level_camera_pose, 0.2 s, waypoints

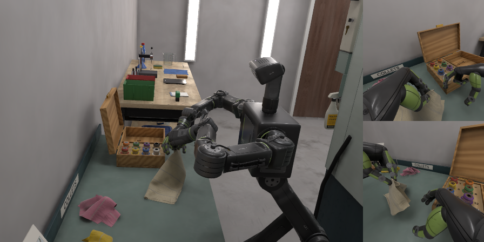R 19 693 1439, 19 76 -62, -95 -2 -32, 66, tips 15 7 124, 23 87 125, 6 87 125, -10 41 66, -22 39 60. L 13 616 1327, -11 87 48, 98 16 -7, 0, tips 15 -32 124, 23 -46 124, 7 -46 125, -10 -43 56, -22 -41 51. Base. Camera 792, 2 35 94, 100 -7 0
R505673610519576438405498468066t500500500i500500500m500500500r500500500l500500500 L503654582489587548598516493000t500500500i500500500m500500500r500500500l500500500 B500500500

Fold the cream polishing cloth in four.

R502671606527577442409500459066r500500499 Lt504469487i495514493m498513492
